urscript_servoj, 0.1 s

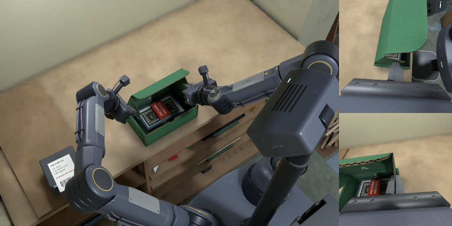R joints -31 15 -1 129 -106 40 117, 477 -107 146, 82 -4 -57, -6 -100 -2, 2. L joints 28 32 48 88 -11 66 -71, 490 114 156, 0 -54 -84, -100 -1 0, 0. Torso joints 426. Base. Camera -172 426 1239, 45 -32 -83, -58 -81 -1
servoj([-0.5493, 0.2569, -0.0168, 2.2597, -1.8484, 0.6947, 2.0400]) # right
rq_move(250) # right
servoj([0.4899, 0.5499, 0.8321, 1.5361, -0.1980, 1.1590, -1.2411]) # left
rq_move(255) # left
set_torso([0.426])
set_base([0.000, 0.000, 0.0000])

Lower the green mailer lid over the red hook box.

servoj([-0.5418, 0.2815, -0.0098, 2.3188, -1.9943, 0.7360, 2.2034]) # right
rq_move(255) # right
servoj([0.5116, 0.5396, 0.8358, 1.5857, -0.1922, 1.1220, -1.2512]) # left
rq_move(246) # left
set_base([0.000, 0.000, 0.0003])
